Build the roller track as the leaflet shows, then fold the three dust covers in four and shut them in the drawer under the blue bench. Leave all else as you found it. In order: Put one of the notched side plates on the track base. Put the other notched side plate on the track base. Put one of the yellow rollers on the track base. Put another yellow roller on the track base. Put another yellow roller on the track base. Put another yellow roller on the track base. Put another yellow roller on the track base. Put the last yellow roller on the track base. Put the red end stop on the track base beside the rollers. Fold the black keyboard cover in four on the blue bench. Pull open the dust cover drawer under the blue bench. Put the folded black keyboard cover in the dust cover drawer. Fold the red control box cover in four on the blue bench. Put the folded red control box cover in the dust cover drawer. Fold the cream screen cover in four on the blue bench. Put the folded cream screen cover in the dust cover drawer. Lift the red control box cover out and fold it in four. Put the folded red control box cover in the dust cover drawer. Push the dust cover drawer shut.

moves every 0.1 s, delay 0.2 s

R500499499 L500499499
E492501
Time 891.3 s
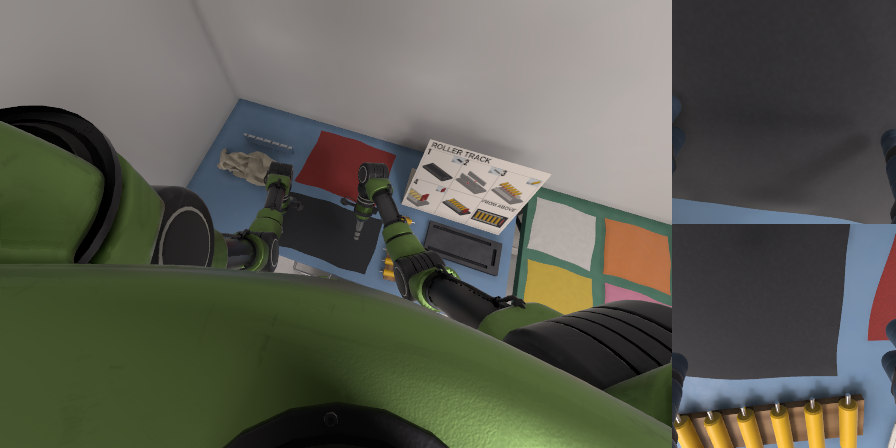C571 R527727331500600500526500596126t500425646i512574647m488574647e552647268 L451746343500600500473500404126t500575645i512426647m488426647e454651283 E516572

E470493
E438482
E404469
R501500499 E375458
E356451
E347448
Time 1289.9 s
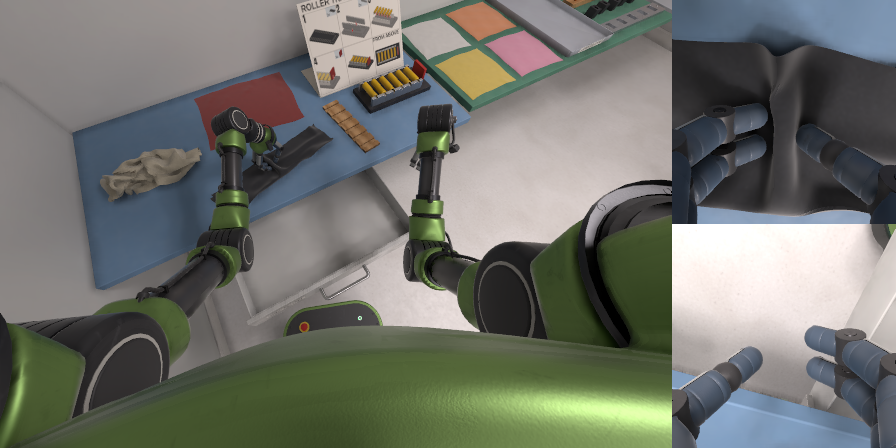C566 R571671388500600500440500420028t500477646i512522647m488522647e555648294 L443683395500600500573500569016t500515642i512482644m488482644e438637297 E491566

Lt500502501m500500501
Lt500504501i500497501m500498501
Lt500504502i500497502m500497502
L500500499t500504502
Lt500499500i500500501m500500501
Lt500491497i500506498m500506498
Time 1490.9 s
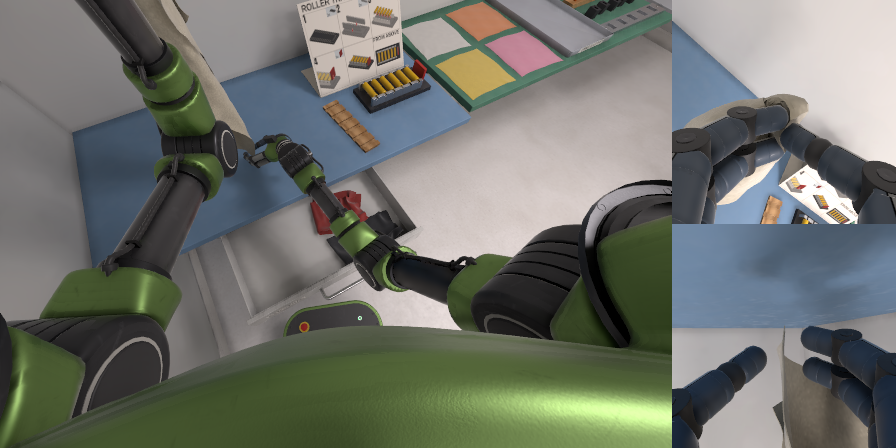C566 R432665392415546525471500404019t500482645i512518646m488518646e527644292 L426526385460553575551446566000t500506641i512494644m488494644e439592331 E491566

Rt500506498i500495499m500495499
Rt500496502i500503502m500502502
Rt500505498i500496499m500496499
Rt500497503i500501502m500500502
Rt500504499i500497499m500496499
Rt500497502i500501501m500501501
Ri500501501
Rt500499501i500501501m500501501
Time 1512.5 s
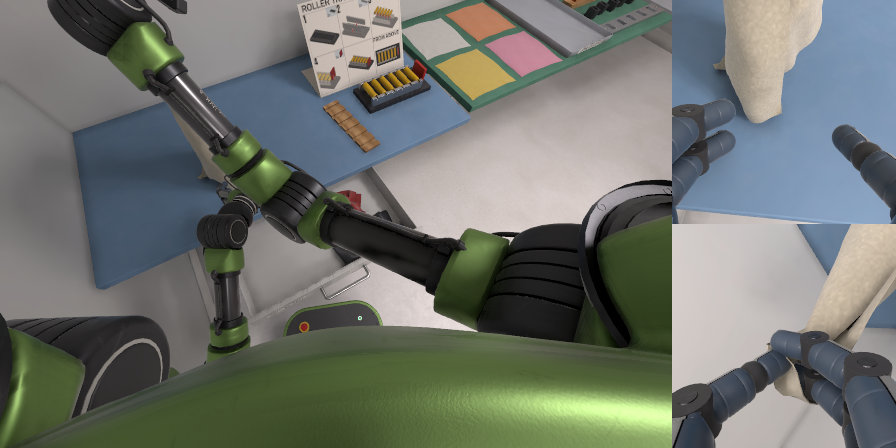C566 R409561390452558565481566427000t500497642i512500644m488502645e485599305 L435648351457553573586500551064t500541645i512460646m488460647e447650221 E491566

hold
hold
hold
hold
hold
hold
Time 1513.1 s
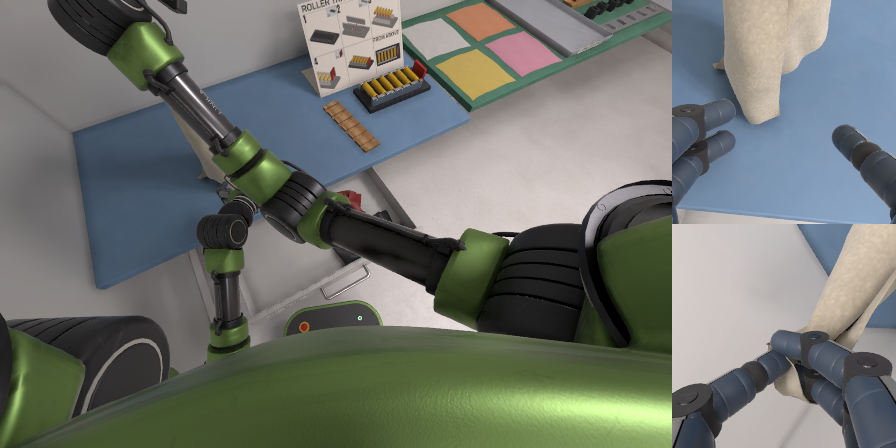C566 R409561390452558565481566427000t500497642i512500644m488502645e485599305 L435647351457553573586500551064t500541645i512460646m488460647e447650221 E491566

hold
hold
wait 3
L500494503503501502500
L500488507506502503500
L499483511509502505500
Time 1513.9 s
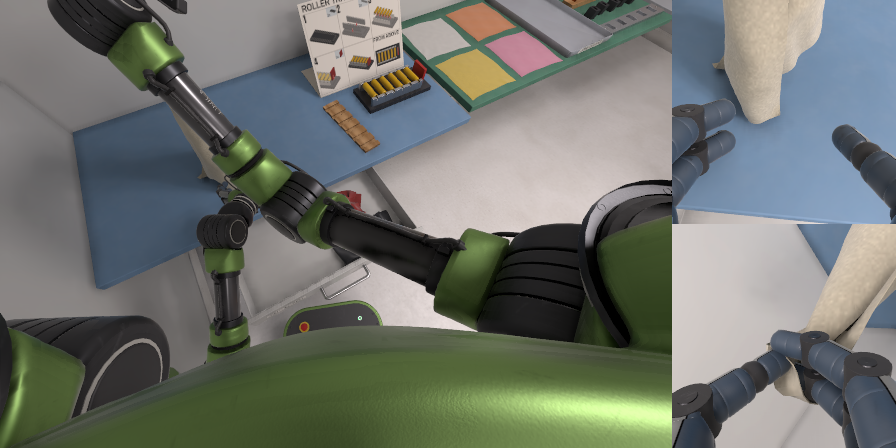C566 R409561390452559565481566427000t500497642i512500644m488502645e485599305 L435647351457553573586500551064t500541645i512460646m488460647e447650221 E491566

L499480512510502505500
L499479512510502506500
L499479512510503506500
L499479512511503506500
L499479512511503505500
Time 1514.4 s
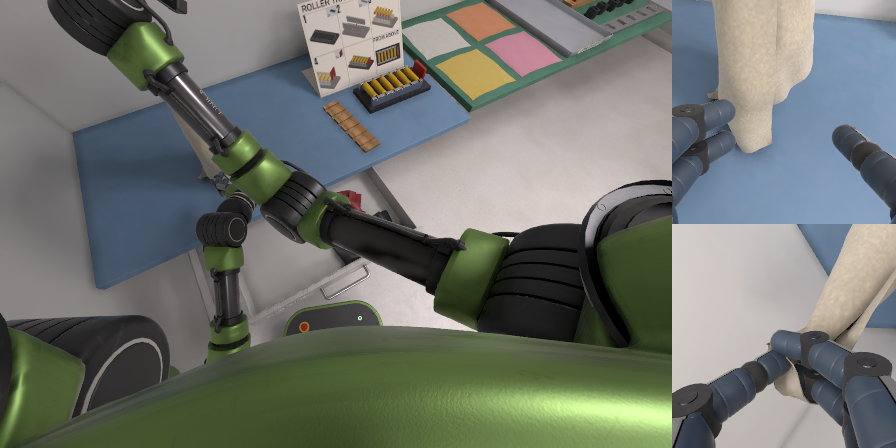C566 R409561390452559565481566427000t500497642i512500644m488502645e485599305 L434641356456542580588500548064t500541645i512460646m488460647e447651223 E491566

L499479512511502505500
L499480512510502505500
L500486508507502504500
hold
L501496501
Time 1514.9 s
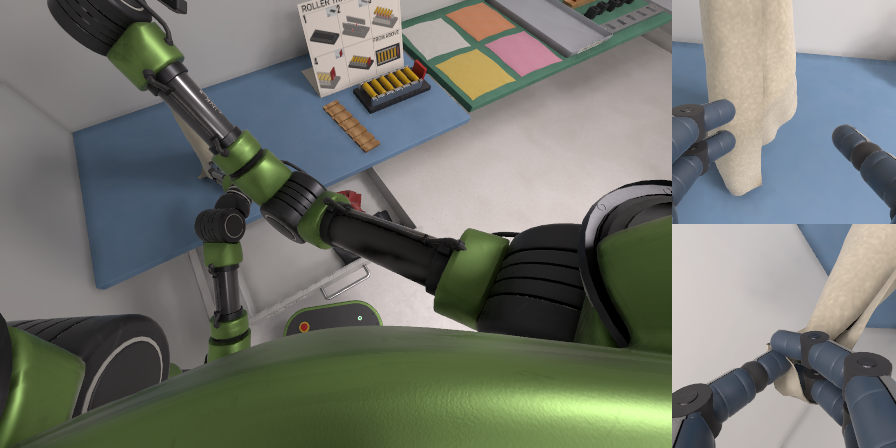C566 R409561390452558565481566427000t500497642i512500644m488502645e485599305 L433633361457527586589500545064t500541645i512460646m488460647e447651225 E491566

L501498500501500501500
hold
hold
R502503502 L500503499497498495500t500499500
R502506505 L499507498494496490500t500495500i500503500m500503500
R502510507 L498511497491495486500t500498500i500502500m500502500
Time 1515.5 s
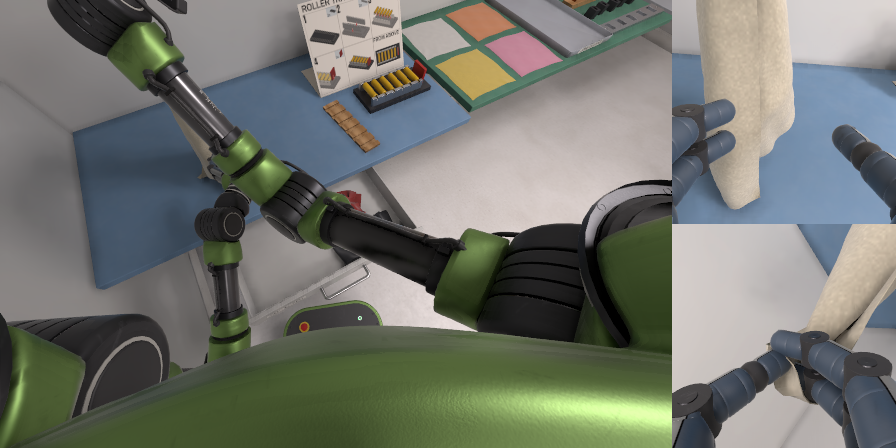C566 R409561390452558565481566427000t500497642i512500644m488502645e485599305 L433632362457524587590500545064t500541645i512460646m488460647e447651226 E491566

R501511508 L497513497490494485500t500494499i500505499m500505499
R501511508 L496514497490493485500t500499500i500502500m500502500
R501511508 L496513497490493484500t500495500i500503500m500504500
R502511508 L496514497490493484500t500500501i500501500m500501500
R502511508 L496514497490494484500
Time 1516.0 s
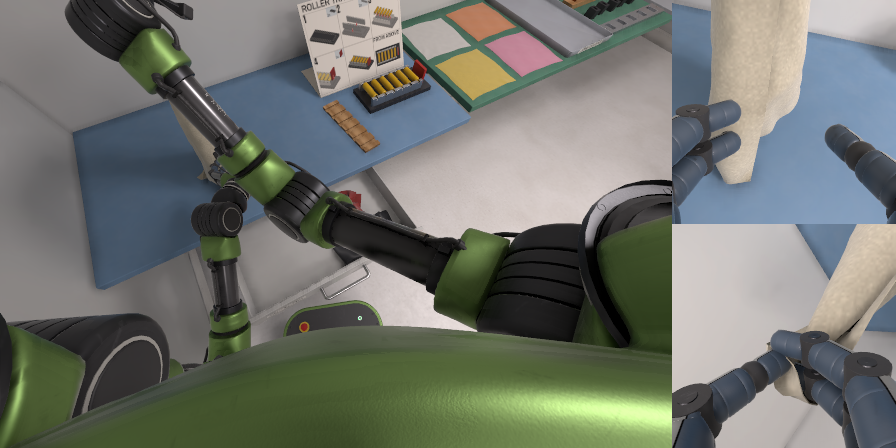C566 R409565393452558565481566427000t500497642i512500644m488502645e486600306 L432637361457542580585490551055t500536645i512464646m488464646e447652229 E491566

R502511508 L496514497489494484500t500501500i500501500m500501500
R502511508 L496513498489494484500t500499499i500500501m500501500
R502511508 L496513498489493484500t500495499i500503500m500503500
R502511508 L495513499490493484500t500498500i500503500
R501511508 L495513502490490485500t500495499i500504499m500504499
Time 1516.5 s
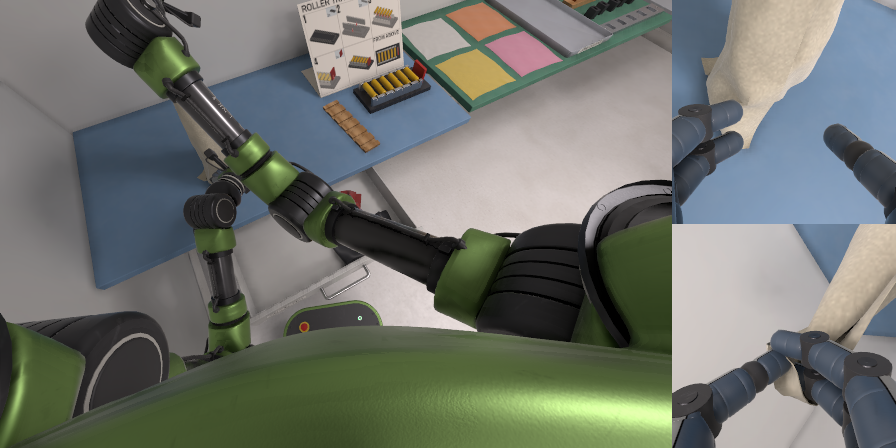C566 R409570396452559565481565427000t500497642i512500644m488502645e488602306 L430643360462561569577480560052t500535645i512465647m488466646e447652234 E491566

R501512508 L494513504490488485500t500499500i500502500m500502500
R500513509 L493513507489486486500t500497500i500502500m500502500
R500514509 L492513508489485486500t500500501
R500514509 L492513508489485486500t500497500i500503500m500503500
R501514509 L492512509489485486500t500500501i500502500m500501500
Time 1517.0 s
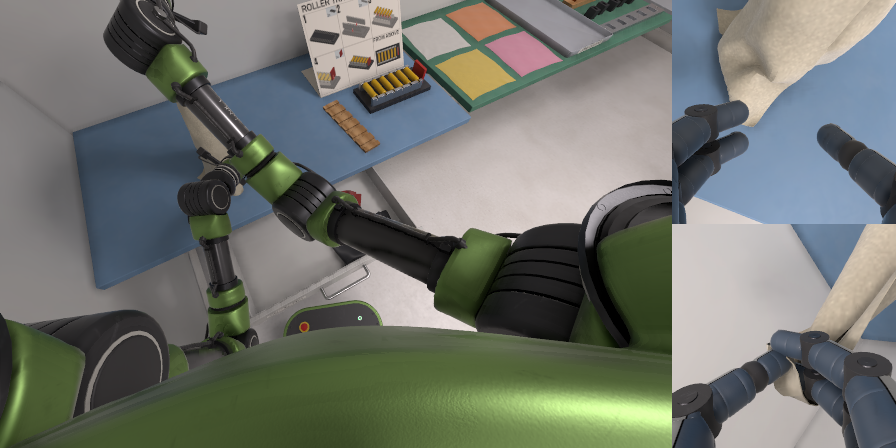C566 R409575400452558565481565427000t500497642i512500644m488502645e489603307 L427649361467577554563475574044t500530645i512469646m488469646e446652242 E491566

R500514508 L492512509489485485500t500496499i500502500m500502500
R500514508 L492512509489485485500t500500501i500499500m500499500
R500514508 L492513509489485486500t500496499i500502500m500502500
R500514508 L492513509489485486500t500501500i500499500m500499500
R501513509 L492513509489485486500t500497499i500503500m500503500
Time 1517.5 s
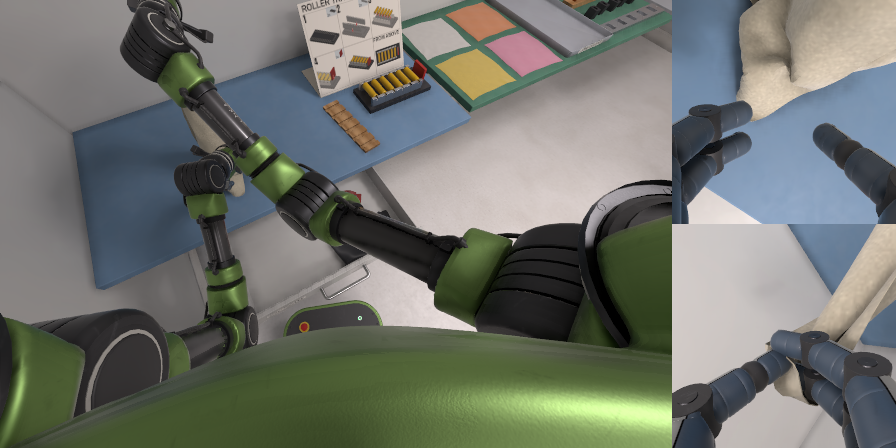C566 R409581404452559565481565427000t500497642i512500644m488502645e490604308 L424655364475590536541476588040t500528646i512471646m488471646e444651254 E491566

R500514509 L492513509490485486500t500500501
R500513509 L492513509490485486500t500496500
R500513508 L492512508490485487500t500501500
R501509505 L494508506492489490500t500501500
L497504503
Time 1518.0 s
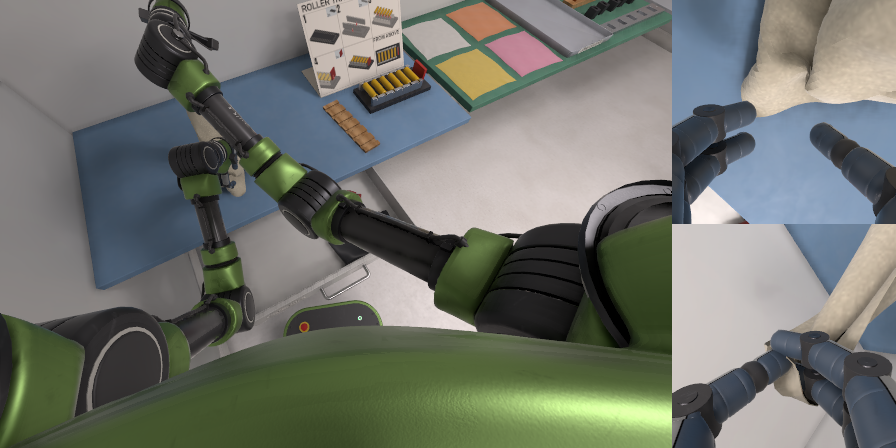C566 R408587408452559565481565427000t500497642i512500644m488502645e491604309 L421660368488598518519484597035t500525645i512474646m488474646e441649264 E491566

hold
hold
hold
hold
hold
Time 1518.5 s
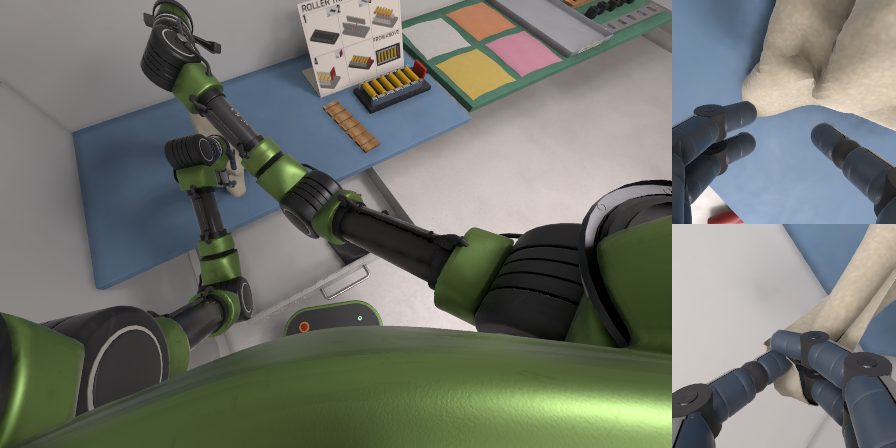C566 R408589409452558565481566427000t500497642i512500644m488502645e492604309 L420662369493599512510489599036t500527645i512474646m488474646e439648269 E491566

hold
hold
hold
hold
hold
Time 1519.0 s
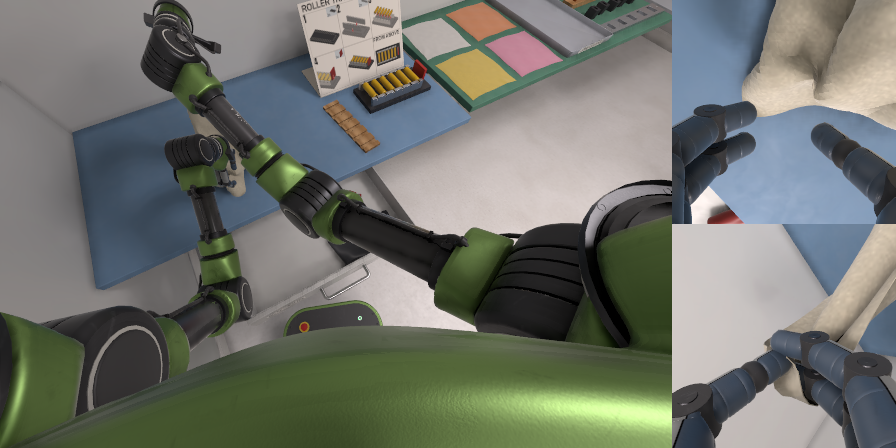C566 R408589409452559565481566427000t500497642i512500644m488502645e492604309 L420662369493599512510489599036t500527645i512474646m488474646e439648269 E491566

hold
hold
hold
hold
hold
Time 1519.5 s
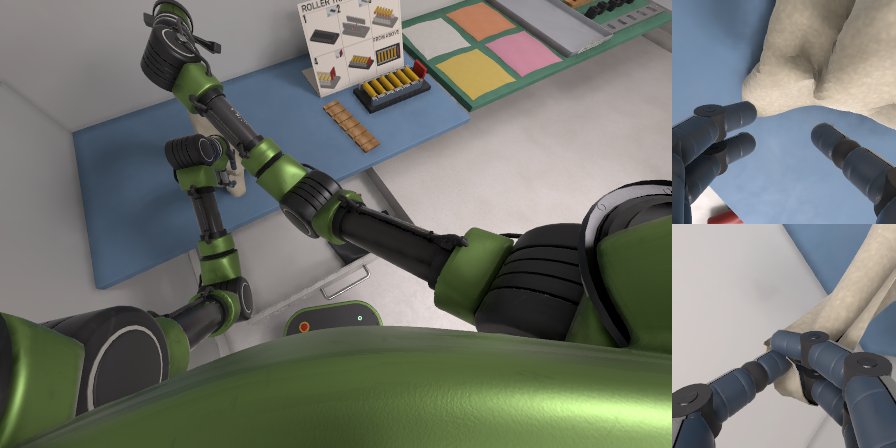C566 R408589409452558565481566427000t500497642i512500644m488502645e492604309 L420662369493599512510489599036t500527645i512474646m488474646e439648269 E491566

hold
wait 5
L500503499498506500500t500499500
L500506499496513499500t500495499i500503500m500503500
L499509500494518499500t500499500i500502500m500502500
L499510500493521499500t500495499i500503500m500503500
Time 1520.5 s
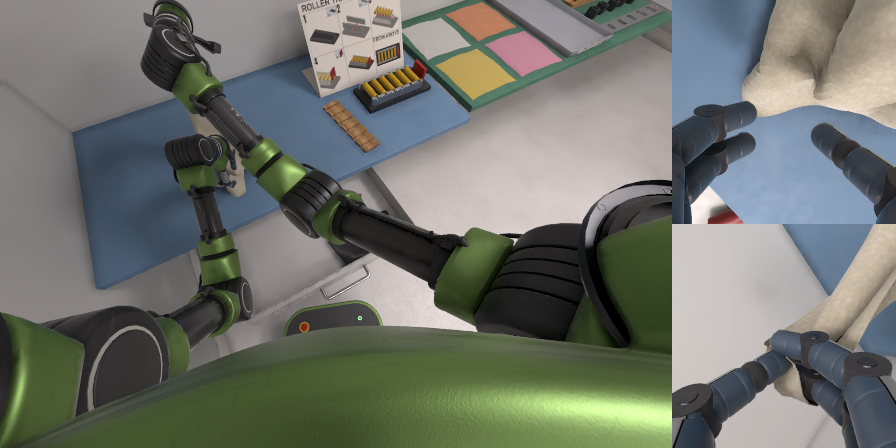C566 R408589409452558565481566427000t500497642i512500644m488502645e492604309 L420663369493599512511489599036t500527645i512474646m488474646e439648269 E491566

L499511500493522499500t500500501m500501500
L499511499493522499500t500496499i500503500m500503500
L499511499493522499500t500501501i500501501m500501501
L500510499494520498500t500496499i500502500m500503500
L500511499495516499500t500501500i500500501m500500501
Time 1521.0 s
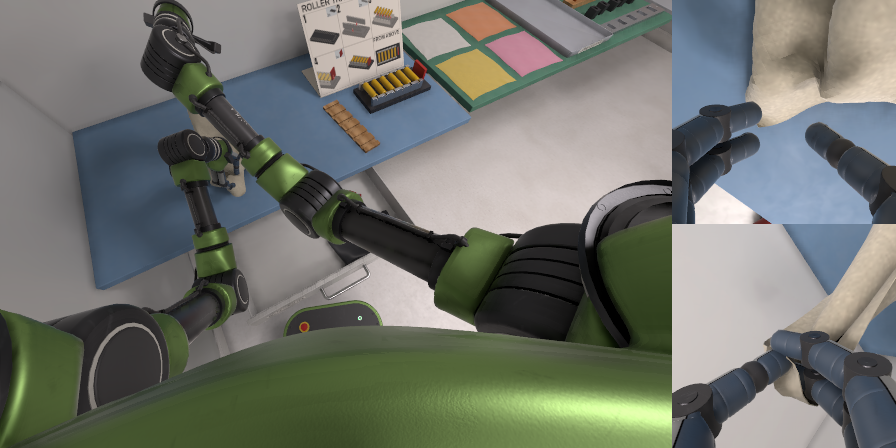C566 R408589409452558565481566427000t500497642i512500644m488502645e492604309 L419667369497600504537498593028t500523645i512478646m488477646e437646273 E491566

L500512499497511499500t500501500m500499500
L500513500i500499500m500499500
L501513499
L501513499
L501511499
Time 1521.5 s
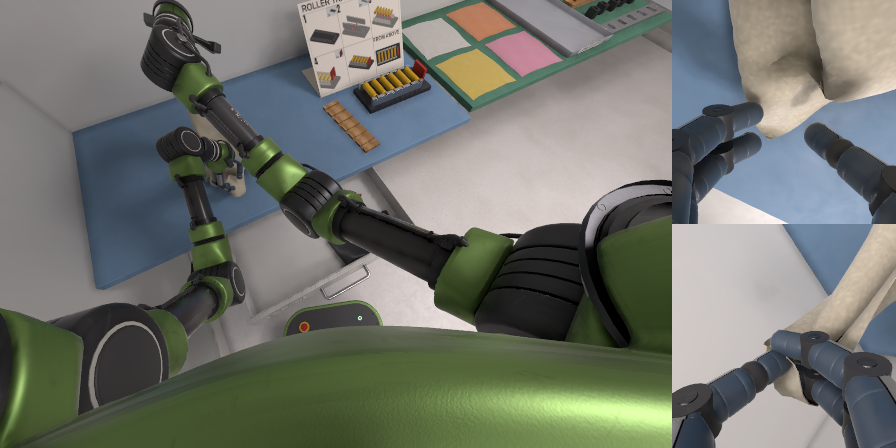C566 R408589409452559565481566427000t500497642i512500644m488502645e492604309 L419672368498600498555502584028t500522645i512478647m488478647e435644277 E491566

L501510499
L501510499
L501509499
L501508500
L501506500
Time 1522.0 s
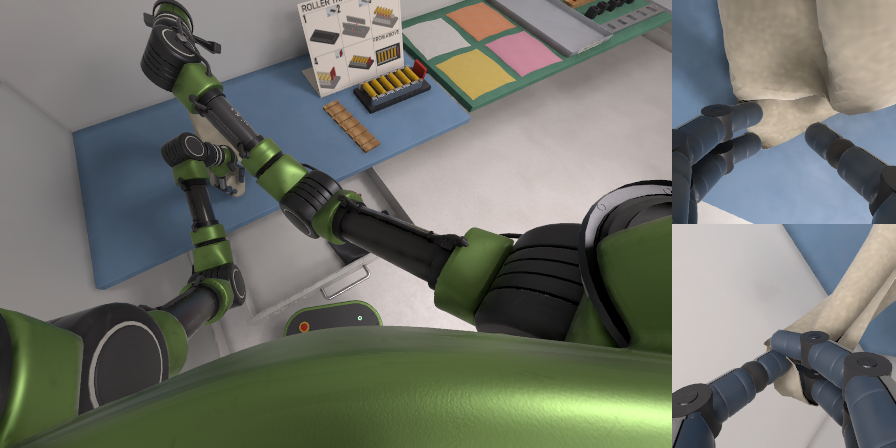C566 R408589409452559565481566427000t500497642i512500644m488502645e492604309 L419677368499600498555502583028t500523645i512478647m488478647e435645276 E491566

L501505499
L501504499
L501503499
hold
hold
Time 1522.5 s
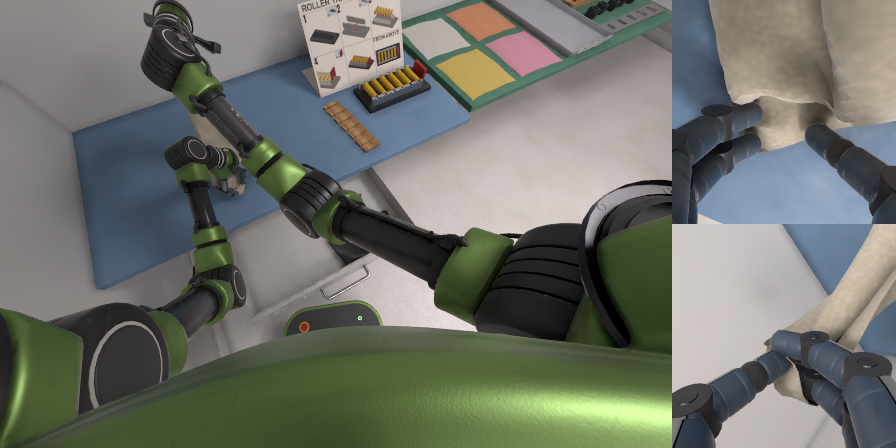C566 R408589409452558565481566427000t500497642i512500644m488502645e492604309 L419680369499600498555502583028t500523645i512478647m488478647e435645275 E491566

Lt500501501
hold
Lt500502501
hold
Lt500501500
Lt500495499i500504499m500505499
Lt500489496i500509497m500509497
Lt500485494i500512496m500512496
Lt500486494i500512496m500512496
Lt500490497
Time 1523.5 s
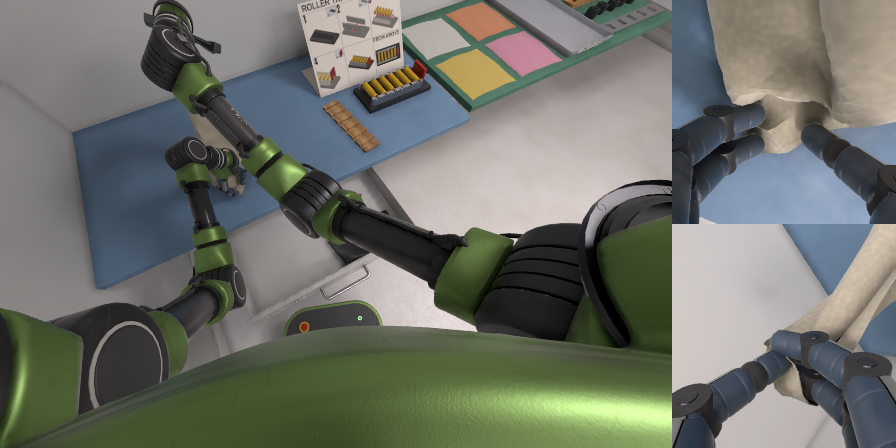C566 R408589409452558565481566427000t500497642i512500644m488502645e492604309 L418680369499600498555502583019t500518644i512481645m488482646e435645275 E491566

Lt500495499i500505499m500505499
Lt500499502i500502501m500502501
Lt500502502i500499502m500500501
L501500499t500504503i500498502m500499501
Lt500504503i500497502m500498502
Lt500504503i500497502
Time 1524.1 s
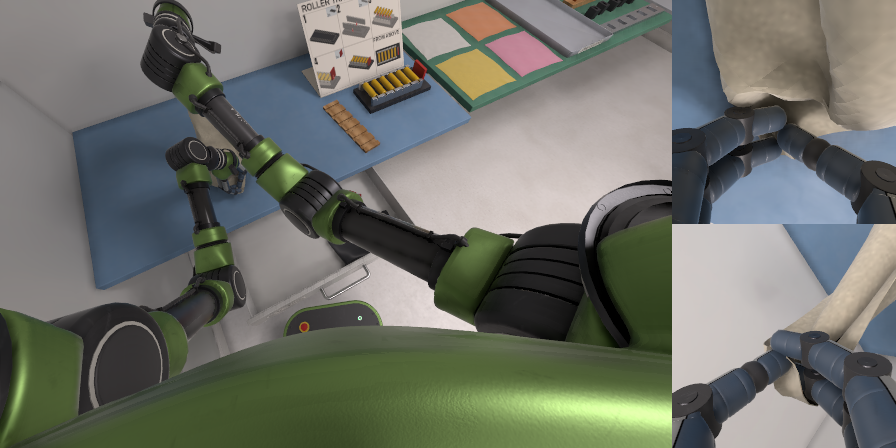C566 R408589409452558565481566427000t500497642i512500644m488502645e492604309 L419680369499600498555502583000t500505640i512492643m488492644e435645275 E491566

L501499499t500503502m500498502
hold
Lt500503501i500499501
hold
Lm500498501
L501501499t500501502i500501501m500500501
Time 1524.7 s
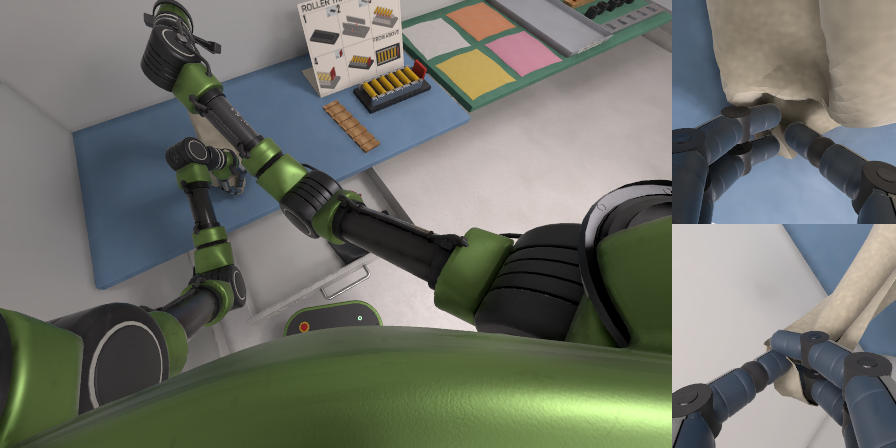C566 R408589409452558565481566427000t500497642i512500644m488502645e492604309 L418680369499600498555502583003t500510644i512489646m488490646e435645275 E491566

Lt500497499i500503499m500503499
L501502499t500490496i500509497m500508497
Lt500487493i500511495m500511495
Lt500492496i500507497m500508497
Lt500486492i500510495m500513494
Lt500479487i500515492m500519491
Li500515492
Lm500520490
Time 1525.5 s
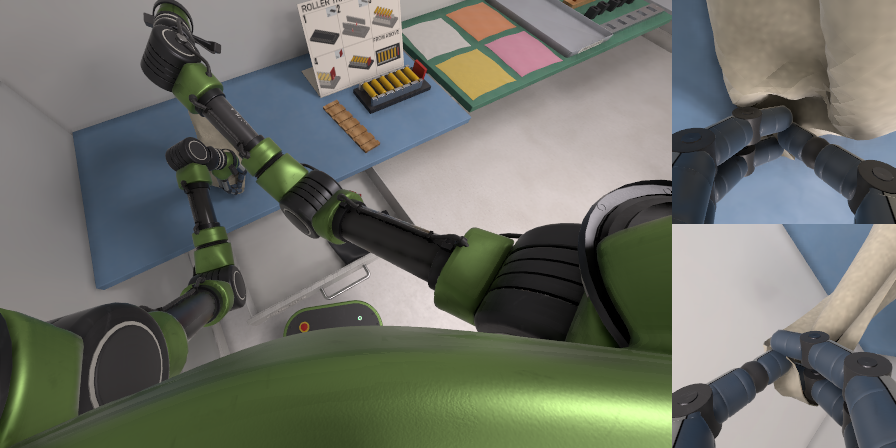C566 R408589409452558565481566427000t500497642i512500644m488502645e492604309 L418680369499600498555502583000t500505642i512497643m488493644e435645275 E491566

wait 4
L501498499
L501494499
L501491499
L501488499t500480487
L500486499
L499484498
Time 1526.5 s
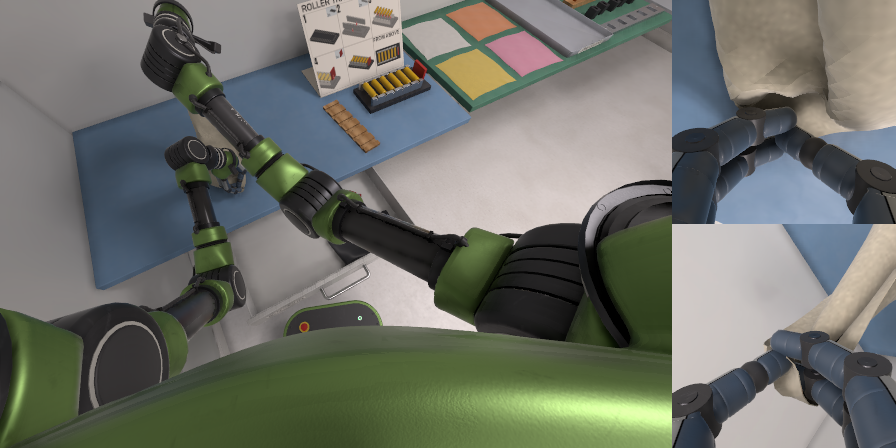C566 R408589409452559565481566427000t500497642i512500644m488502645e492604309 L419679368499600498555502583000t500503641i512499642m488494644e435645275 E491566

L497481498
L497479497
L496478497
L496478497499500500500
L497483497
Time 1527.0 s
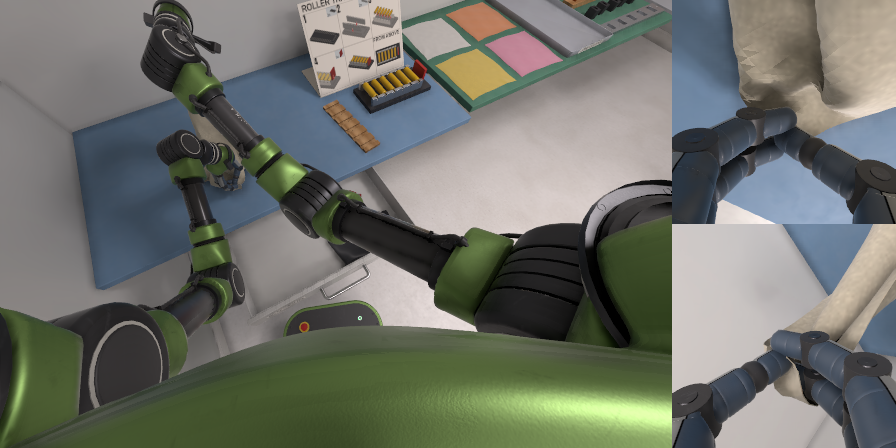C566 R408589409452558565481566427000t500497642i512500644m488502645e492604309 L417673368498600498555502583000t500503641i512499642m488494644e434645276 E491566

hold
hold
hold
hold
hold
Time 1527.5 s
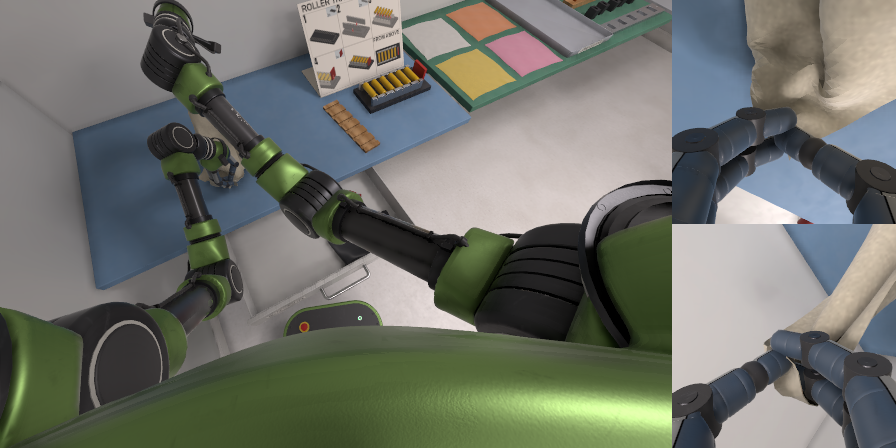C566 R408589409452558565481566427000t500497642i512500644m488502645e492604309 L416668367499600497555503583000t500503641i512499642m488494644e433644278 E491566

R509496499500500499500 L495488497503501502500
R517493500500500498500 L489477494506501503500
R525490500499500498500 L484467492509502504500
R528489500499499498500 L482464491510502505500
R528489499499499498500 L481463491510502505500
R528490500499500497500 L481463491510502505500t500481488
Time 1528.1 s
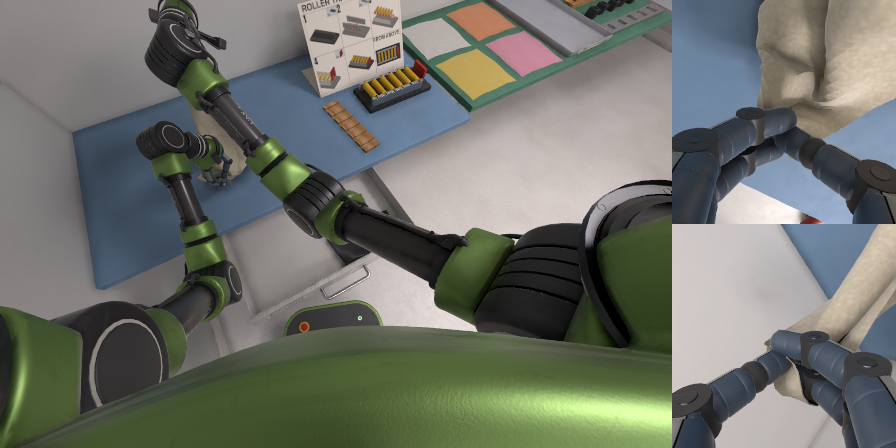C566 R413587409453560565482566427000t500497642i512500644m488502645e493606309 L413661366496600504556499583000t500503641i512499642m488494644e433644277 E491566

R528490500499500497500 L481463491510502505500
R528490500499500497500 L480463491510502505500
R528490500499500497500 L481463491509502505500
R528489500 L481463491509502505500
R528489500499500497500 L481463492510502506500
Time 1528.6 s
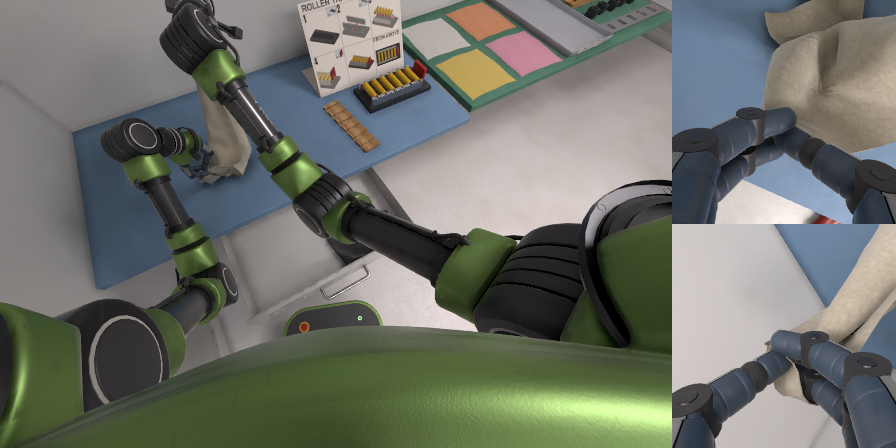C566 R423584409455562564485565426000t500497642i512500644m488502645e497609311 L405647363490598518559492580000t500502641i512499642m488494644e430644275 E491566

R529490500 L481463492510502506500
R530491501499500497500 L482462493509502505500
R530493502498499497500 L483462494508502505500
R530494503498499496500 L484462495507502505500
R530494504497500496500 L484462496507501505500
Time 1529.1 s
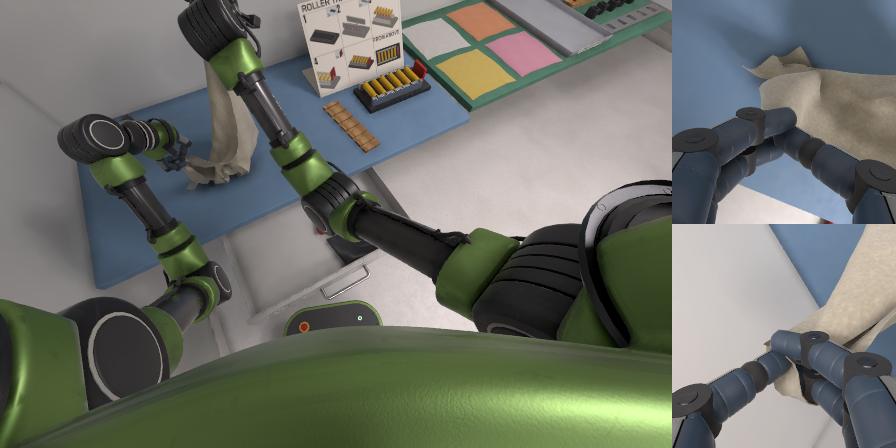C566 R434580410457564563487565425000t500497642i512500644m488502645e501611313 L397633361484594530562486577000t500502641i512499642m488494644e426643276 E491566

R530494504497500496500 L484462497507501505500
R530494504497500496500 L484462496507501505500
R531494504498500496500 L484462496507501505500
R530494504498500496500 L485462496508501505500
R531495504498500496500 L484461497508501505500t500481488
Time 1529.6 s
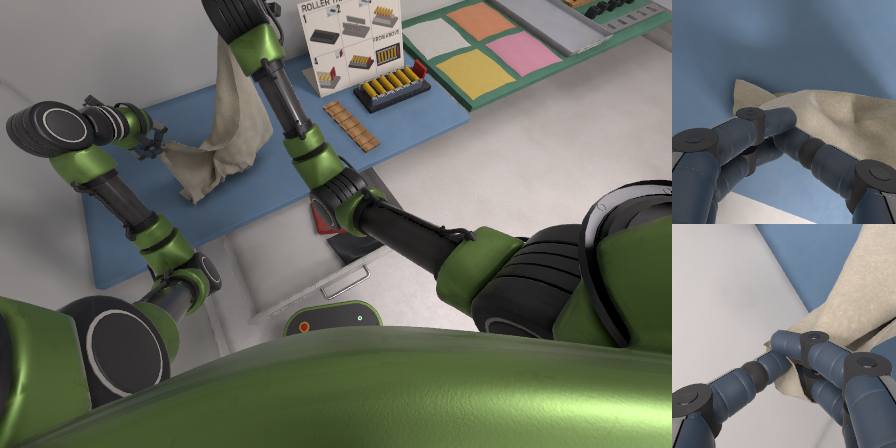C566 R445578412460569561491563423000t500497642i512500644m488502645e505611316 L390618360478589539564483575000t500502641i512499642m488494645e421640280 E491566

R530495504497500496500 L485462497508501504500
R530495505497500496500 L484463497507501504500m500520490
R528495504497499496500 L486464497507501504500
R527496504498499496500 L487465497506501505500i500514493
R525497504498499496500 L490466498506501504500
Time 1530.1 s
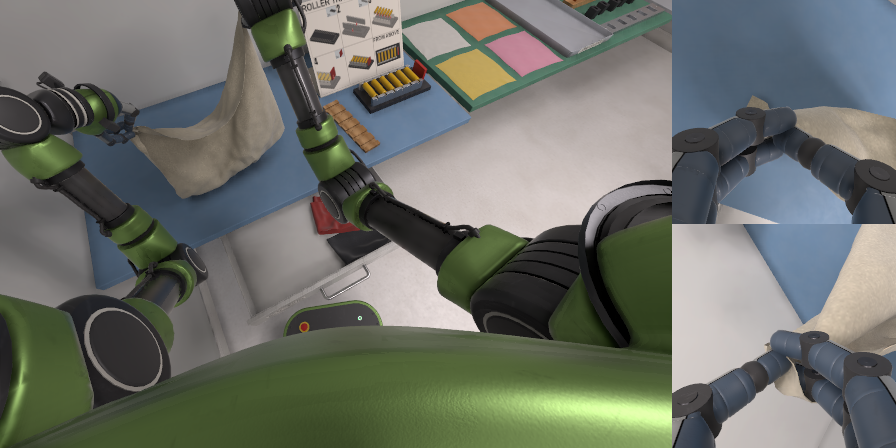C566 R456577414464573558494561421000t500497642i512500644m488502645e509611320 L383604359474583549566479572000t500502641i512499643m488494645e414635283 E491566

R523498504 L492468499505501504500
R522498504499500497500 L493469499505501504500t500481488i500514492m500520489
R521499504499500497500 L493470500505501504500
R521499504499500497500 L493470500505501504500
R521499504499500497500 L493470500505501504500
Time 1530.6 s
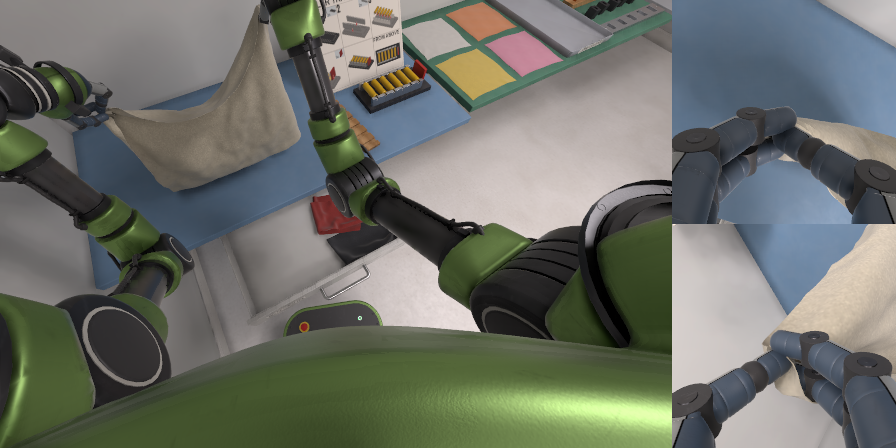C566 R465576416467576556498559419000t500497642i512500644m488502645e513610323 L379591359470578555569478569000t500502641i512499643m488494645e407630287 E491566

R520499504499499497500m500479488 L494470500505501503500
R521499504499499497500 L494470499505501503500
R520498504499499497500 L494472499505501503500
R515498502 L496479499
L498488499502500502500
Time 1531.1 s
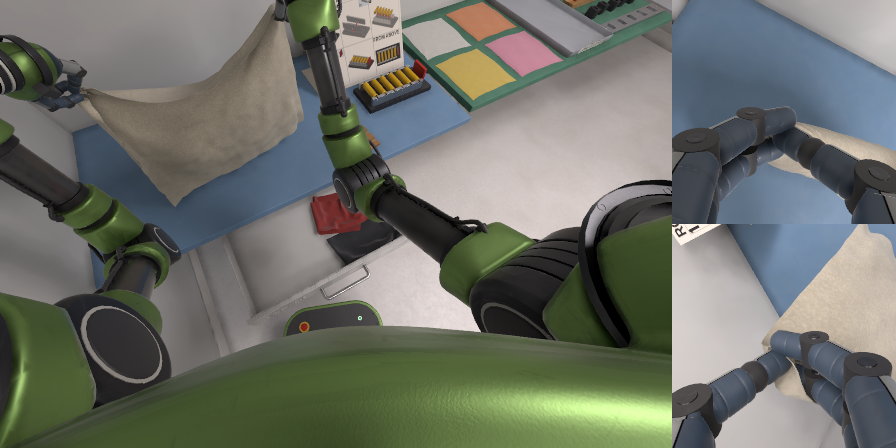C566 R473576418470578555501558418000t500497642i512500644m488502645e516610325 L376580360468573560571476567000t500502640i512499643m488494645e402625291 E491566

L500494499
hold
hold
hold
hold
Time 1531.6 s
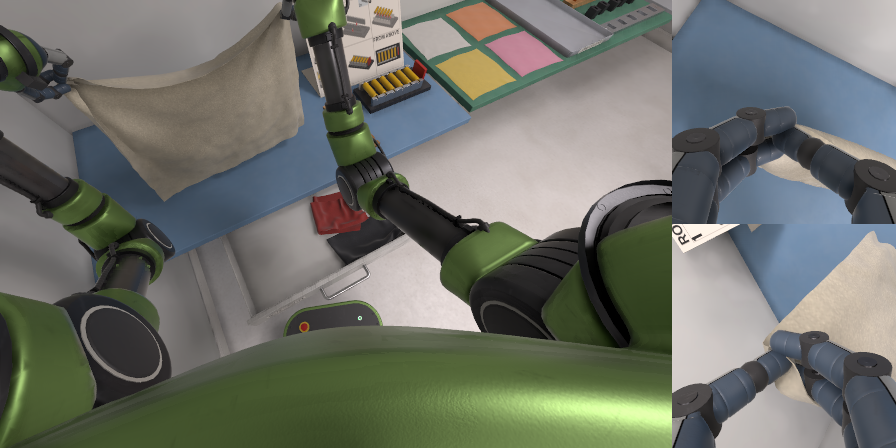C566 R475576418470578554502557418000t500497642i512500644m488502645e518610326 L375576360466571562571476566000t500501640i512499643m488494645e400622292 E491566

hold
hold
hold
hold
hold
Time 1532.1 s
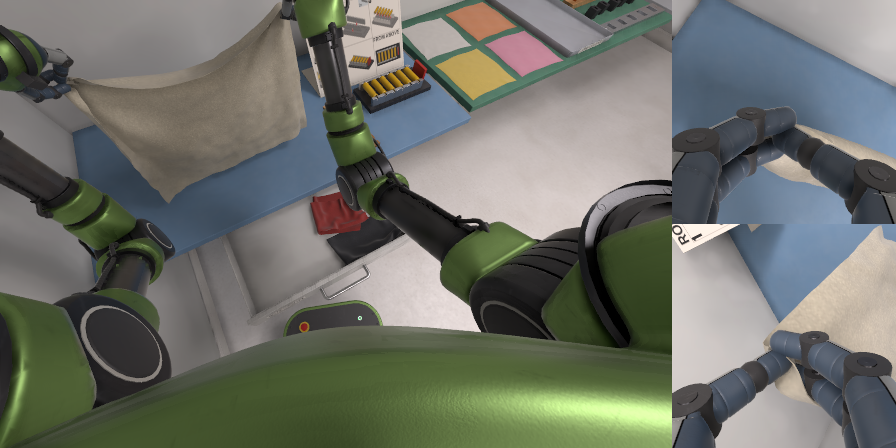C566 R475576418470579554502557418000t500497642i512500644m488502645e518610326 L375576360466571562571476566000t500501640i512499643m488494645e400622292 E491566

hold
L502498499
hold
hold
hold
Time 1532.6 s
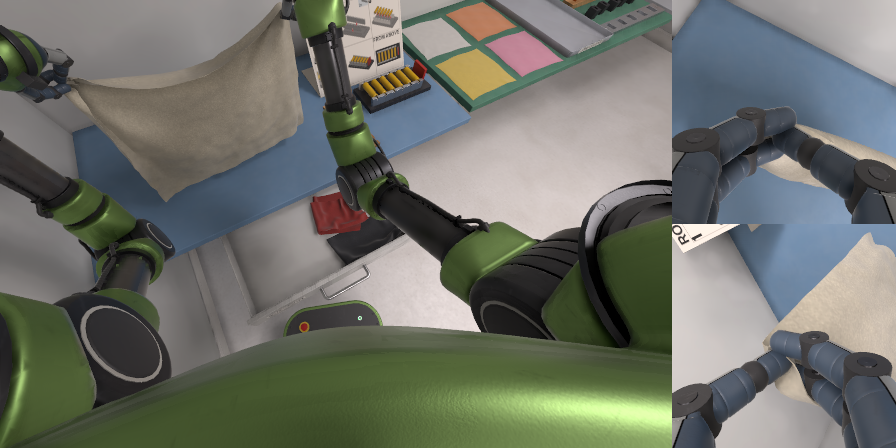C566 R475576418470579554502557418000t500497642i512500644m488502645e518610326 L375576360466571562571476566000t500501640i512499643m488494645e400622292 E491566

hold
hold
R498497506502500501500 L496497508501500500500
R494495513503500501500 L491494517502500500500
R491493519505499502500 L486492525503499501500
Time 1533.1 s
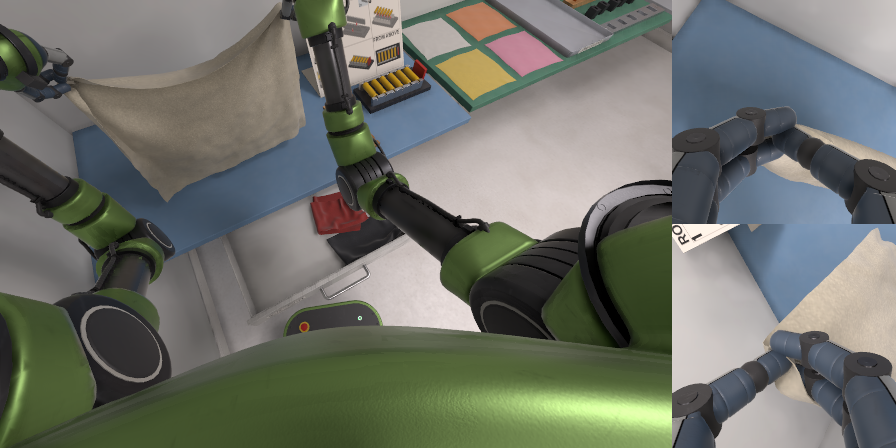C566 R475576418470578554502557418000t500497642i512500644m488502645e518610326 L375576360466571562571476566000t500501640i512499643m488494645e400622292 E491566

R489492522506499502500 L484491529504499501500
R489492522506499502500 L484491529504499501500
R489491522507499502500 L484492529504499501500
R489491521507499503500 L484491529504499501500
R489491521507499503500 L484491529504499501500
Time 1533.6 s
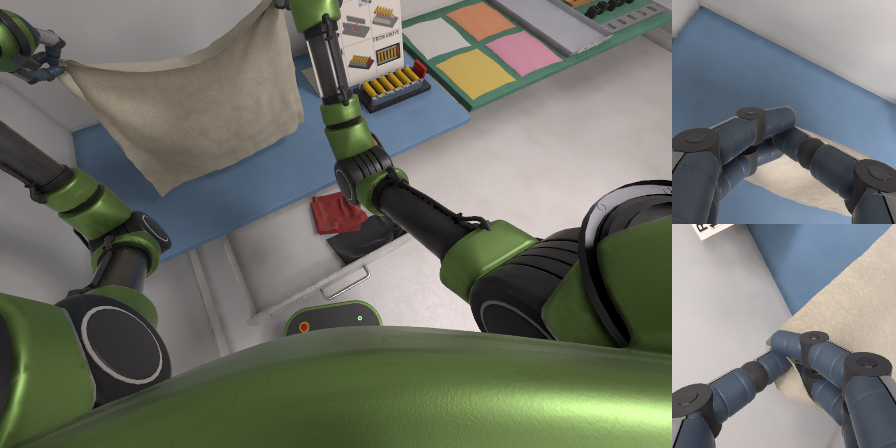C566 R471574426468574559501562422000t500497642i512500644m488502646e517607328 L369574370465568564571474566000t500501640i512499643m488494645e399619295 E491566

R490492522506499503500 L484492529504499501500
R489493523506499503500 L484492529504499502500
R489496523507500503500 L485495528504499502500
R488499523507500503500 L486498526504500502500
R488502523507500504500 L487501525505500503500
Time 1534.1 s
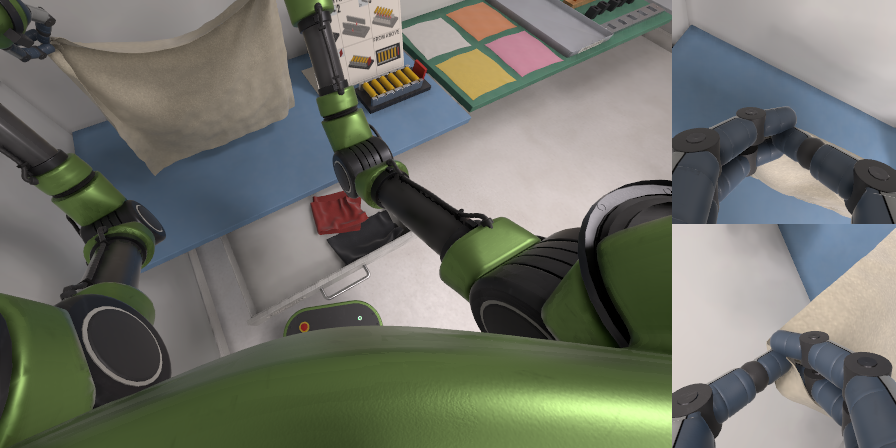C566 R466570435465568564500569427000t500497642i512500644m488502646e516603330 L362571382464565567570472565000t500501640i512499643m488494645e398614298 E491566

R488502524507500504500 L487503524505500503500
R488503524508500504500 L488503524505500503500
R488504524508500504500 L488503524505500503500
R488505524508500504500 L488504524505500503500
R488505523507500504500 L488504524505500503500
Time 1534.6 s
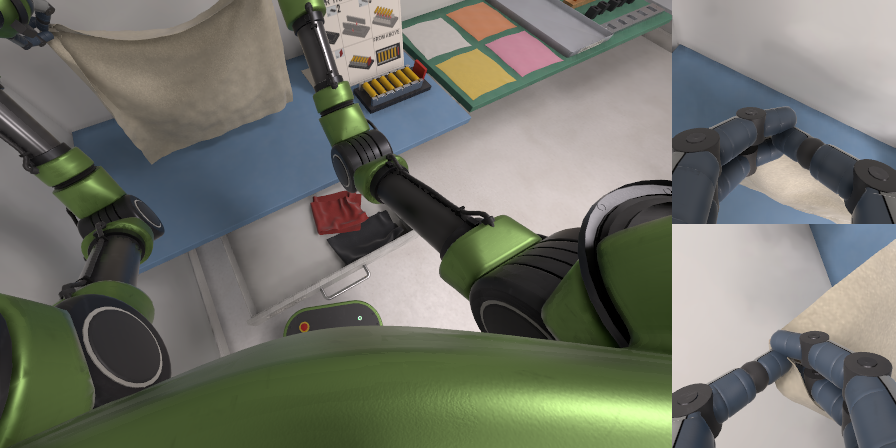C566 R461571445462560570497575434000t500497641i512500644m488502646e516600331 L357572392462560570571470564000t500501640i512499643m488494645e398612300 E491566

R489505522507500504500 L488505523505500503500
R490507519507500504500 L490506520505500502500
R493510514 L493509514
R496512508 L497512508
R500514501 L500515501501500501500
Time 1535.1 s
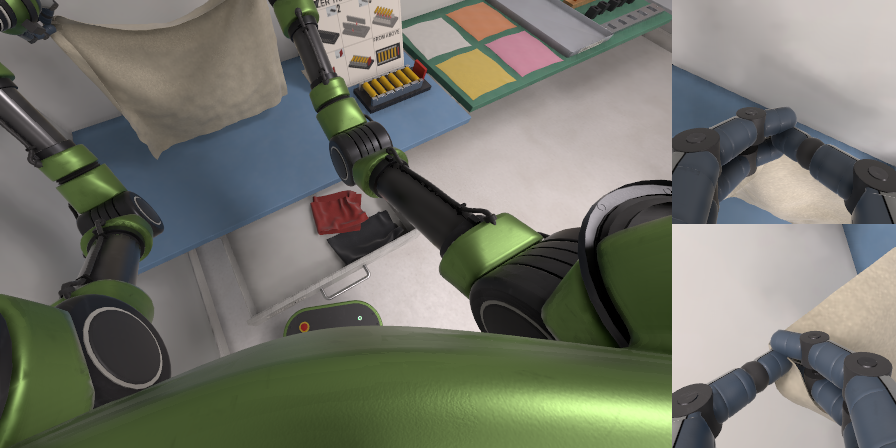C566 R456574455459552575493580441000t500497641i512500644m488502646e515596333 L351574401460554574572469562000t500501640i512499643m488494645e398611301 E491566

R504516495 L503516496
R507517489499500499500 L507516489499500500500
R510516484497500498500 L510516484497500499500
R512516479495500497500 L512515479495500498500
R514515476495500497500 L513515477494500497500
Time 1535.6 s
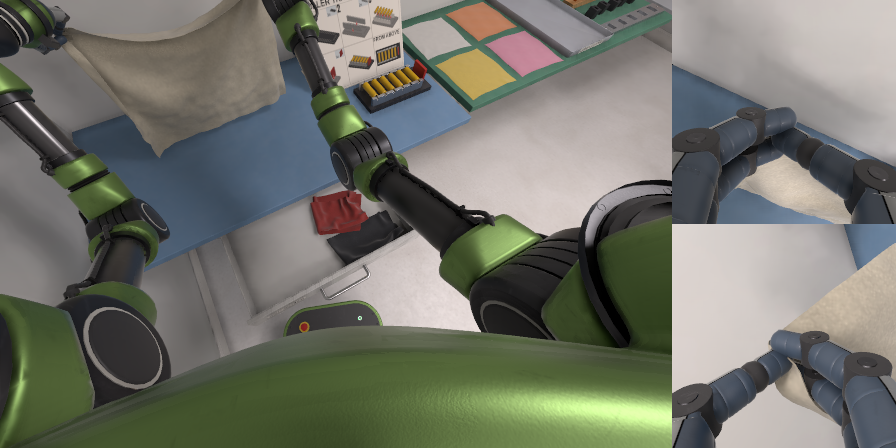C566 R456580454459551576493581442000t500497641i512500644m488502646e515599331 L352580401460554574572469562000t500501640i512499643m488494645e400614299 E491566

R515515474495500497500 L514515475494500497500
R515518473494500497500 L515517474494500497500
R515520473494500497500 L515520472494500497500
R516525472493500497500 L516525472494500496500
R516528471493500497500 L516528471494500496500
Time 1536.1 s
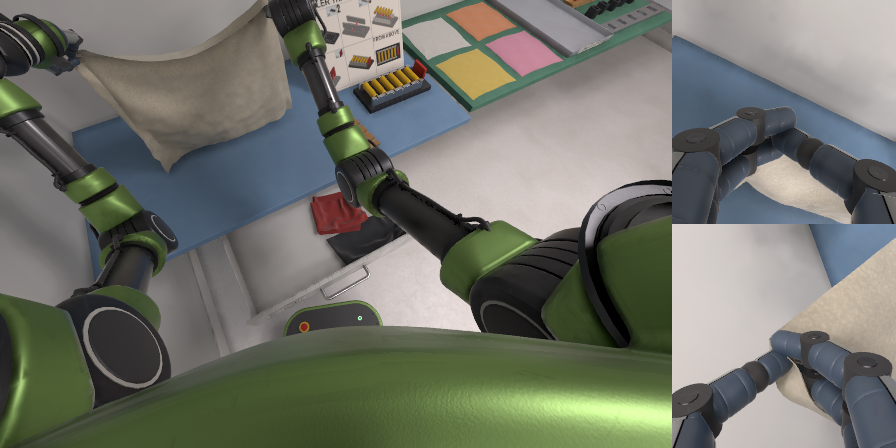C566 R461587446461557572496577437000t500497641i512500644m488502646e518608327 L356587392462560570571471564000t500501640i512499643m488494645e402620296 E491566

R516529472494500497500 L516529472494500496500
R512522479 L512522479
R508513487497500498500 L508512487497500499500
hold
R502501498 L502501498
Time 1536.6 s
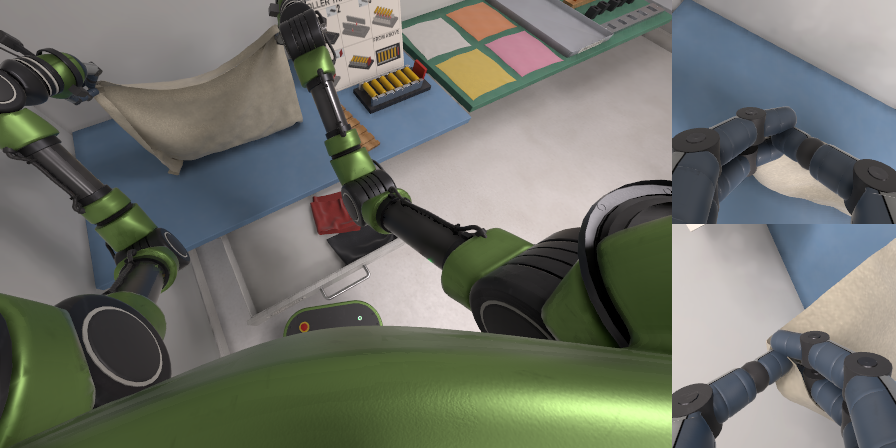C566 R466597436464564568498572431000t500497641i512500644m488502646e521618321 L361597383465567566570472566000t500501640i512499643m488494645e406628289 E491566

hold
hold
hold
hold
hold
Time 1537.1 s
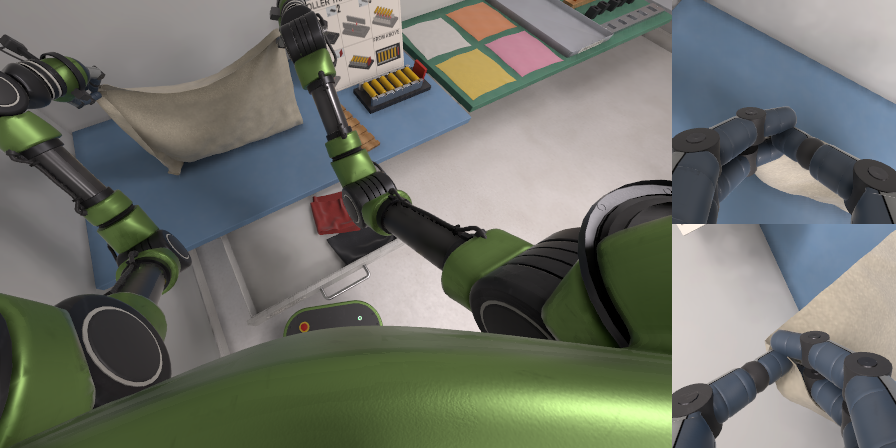C566 R466598435464565567499571430000t500497641i512500644m488502646e521619320 L362598382465568565570473566000t500501640i512499643m488494645e406629288 E491566

R501498499
hold
hold
hold
hold
